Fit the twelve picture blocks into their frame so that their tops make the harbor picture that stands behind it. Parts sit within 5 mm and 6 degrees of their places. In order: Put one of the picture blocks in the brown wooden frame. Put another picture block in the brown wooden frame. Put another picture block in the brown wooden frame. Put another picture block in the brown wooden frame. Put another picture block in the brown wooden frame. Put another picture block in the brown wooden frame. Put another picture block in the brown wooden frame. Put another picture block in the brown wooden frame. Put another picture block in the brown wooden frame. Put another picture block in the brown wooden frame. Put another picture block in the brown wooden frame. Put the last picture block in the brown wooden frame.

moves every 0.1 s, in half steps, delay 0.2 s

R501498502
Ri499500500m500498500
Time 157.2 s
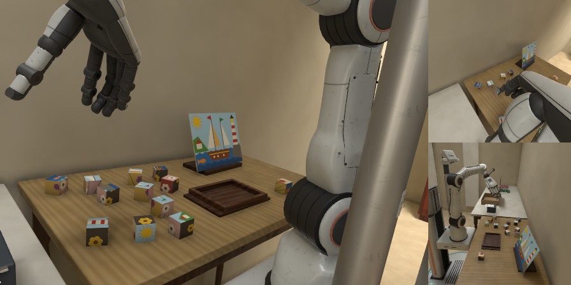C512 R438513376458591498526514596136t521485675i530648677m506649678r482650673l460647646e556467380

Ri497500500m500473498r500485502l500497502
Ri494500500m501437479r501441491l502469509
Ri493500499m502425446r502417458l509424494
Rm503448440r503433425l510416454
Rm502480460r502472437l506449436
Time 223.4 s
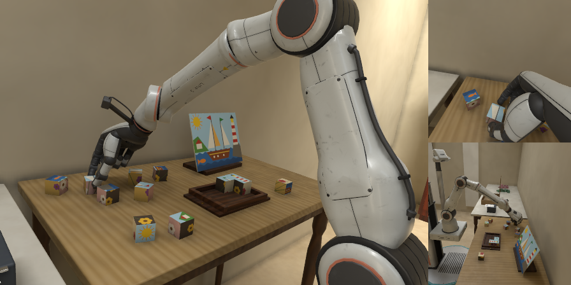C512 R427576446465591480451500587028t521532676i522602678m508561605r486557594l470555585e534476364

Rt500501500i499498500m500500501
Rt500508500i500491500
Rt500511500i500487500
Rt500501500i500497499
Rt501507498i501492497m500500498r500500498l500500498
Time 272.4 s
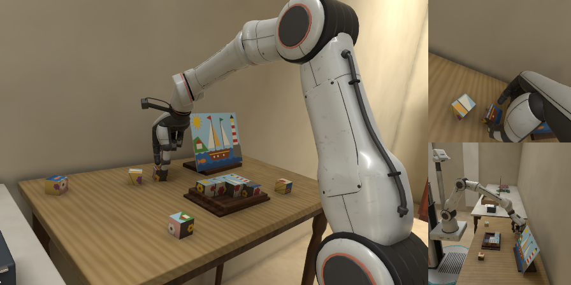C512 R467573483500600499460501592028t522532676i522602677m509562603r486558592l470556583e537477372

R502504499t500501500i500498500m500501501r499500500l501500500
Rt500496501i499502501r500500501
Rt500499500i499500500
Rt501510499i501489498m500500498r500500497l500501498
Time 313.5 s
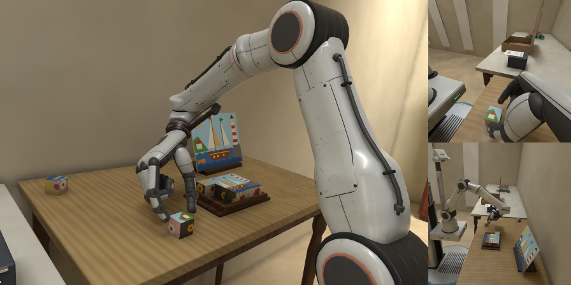C512 R490574403538584462429500429028t522533676i522603677m509562604r486557592l470556583e535479375

R503502497t500499500i500499500m500500501r500500501l500500501
hold
Rt500500501i500499500r500500501
Rt500508500i500492500
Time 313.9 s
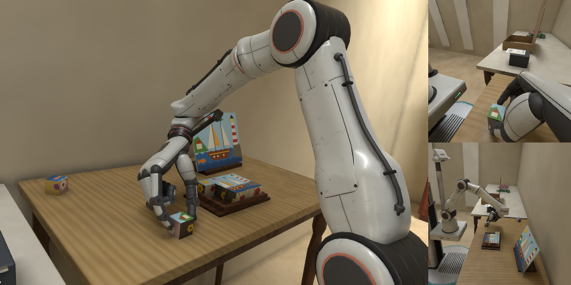C512 R490576402538585463429500429027t521533676i522602678m509561605r486557594l470555585e536479374

Rt500511500i500489500
Rt500505500i500490500
Rt500503499i500497499m500501500r500500499
Rt501512497i501490497m500500496r500500496l501501497
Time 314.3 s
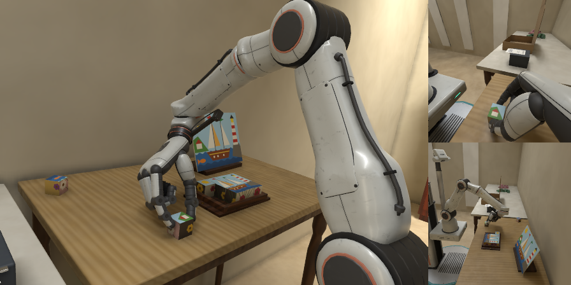C512 R490576402538585463429500429019t521538677i522595679m509561606r486557594l469555585e536479374

Rt502521494i503482495m500499495l501501496
Rt502522493i503480494m500500495r500500496
R502496499t502523494i503478494m500500495r500500496l501501496
R502482499m500500495r500500496
R503464500500502500500m500500496r500501496l501501497
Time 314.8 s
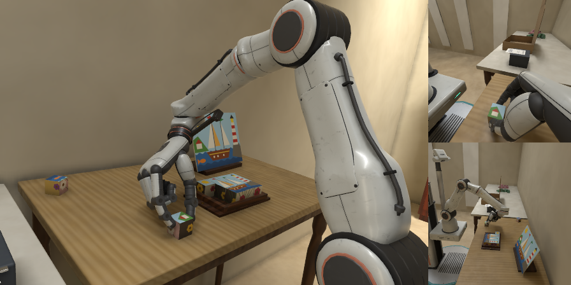C512 R490576402538585463429500429016t522540676i522595678m509561601r486557590l470556581e536479374

R506442508500508500500m500500496r500501496l500501497
R511430514500514500500m500500496r500501496l500501497
R518440522500524500500m500500496r500501496l500501497
R521464526498530501500
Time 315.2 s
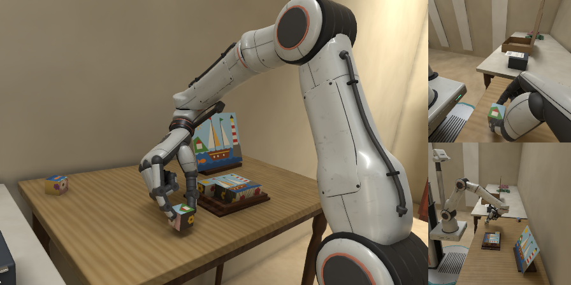C512 R491569403537585462428500431017t522540676i522595678m509562595r486558585l470558577e538477372

R525482531498536501500m500502498r499502498l500501497
R526490533499538498500
R526492533499538498500
R524492532500536500500m500501499r500502499
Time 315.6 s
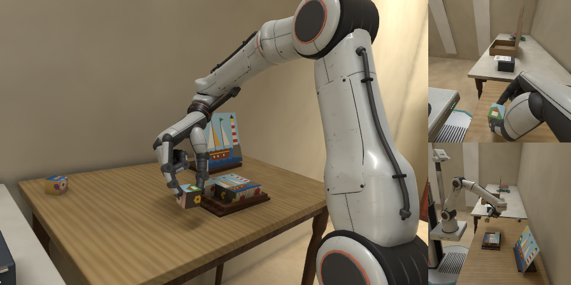C512 R494560408527585455415500448017t522540676i522595678m509562591r486559581l469559573e544475370

R525494531503536500500
R525494531503536500500
R525494531502536499500
R525496531502536499500
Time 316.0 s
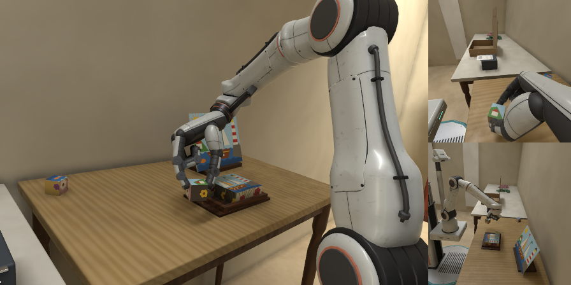C512 R499559415514585448403500474018t522540676i522595678m509564589r486561580l469560572e550473368

R527498530502538499500
R527500530502538499500
R525500528503536500500
R524502530503536500500
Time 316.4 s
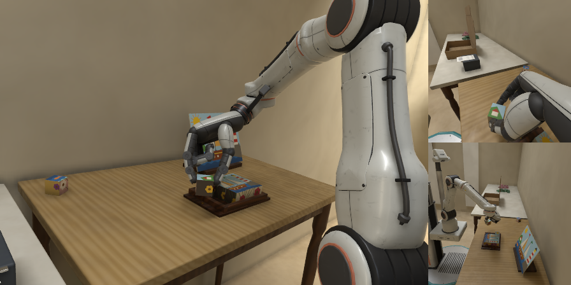C512 R504558423497584446400500506018t522540676i522595678m509564589r486561580l469560572e555471364

R525504528502536499500
R525506528502536499500
R524504527502536499500
R524504527502536499500
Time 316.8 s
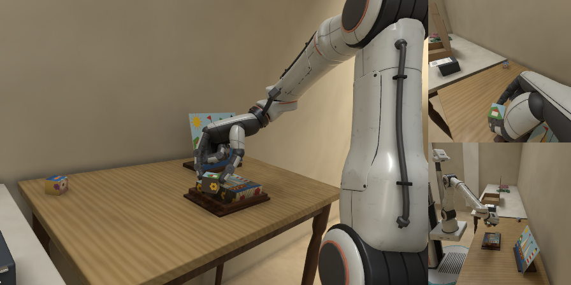C512 R508559430482584449406500533018t522540676i522595678m509564589r486561580l469560572e559470359

R524504527502536499500
R521504526502536499500
R519504523503532500500
R518504519503528500500
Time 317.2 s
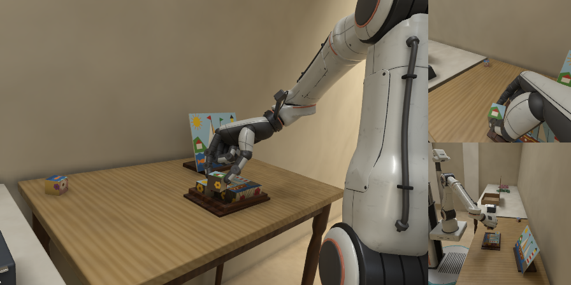C512 R512560436471584455417500555018t522540676i522595678m509564589r486561580l469560572e560469355

R513502513502520499500
R506500508502512499500
R503500503
hold
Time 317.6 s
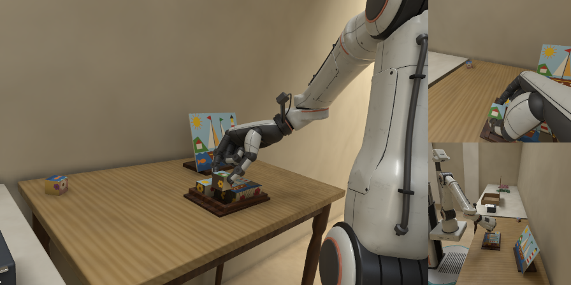C512 R516561441461584463431500572018t522540676i522595678m509564589r486561580l469560572e561468349

hold
hold
R500514497
R503528497499502498500
